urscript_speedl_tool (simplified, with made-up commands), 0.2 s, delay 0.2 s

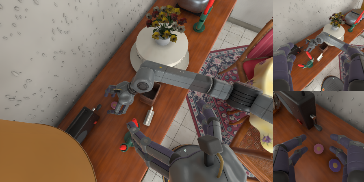R -157 746 215, -65 74 -15, -23 0 97, 74, tips 22 -46 176, 22 46 176, -22 46 176, -22 -46 176. L 67 351 51, -25 65 71, 95 4 30, 151, tips 22 88 176, 22 -88 176, -22 -88 176, -22 88 176. Camera 1877, -3 93 35, 100 3 0

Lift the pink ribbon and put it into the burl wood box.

right: speedl(in_tool([-0.009, 0.004, 0.020, 0.00, 0.00, 0.00]), a=5)
right: rq_move(157)
right: set_thumb([0.000, 0.019, 0.000])
right: set_index([0.000, -0.016, 0.000])
right: set_middle([0.000, -0.016, 0.000])
right: set_ring([0.000, 0.017, 0.000])
left: speedl(in_tool([0.000, 0.000, 0.000, 0.00, 0.00, 0.00]), a=5)
left: rq_move(0)
left: set_thumb([0.000, 0.000, 0.000])
left: set_index([0.000, 0.000, 0.000])
left: set_middle([0.000, 0.000, 0.000])
left: set_ring([0.000, 0.000, 0.000])
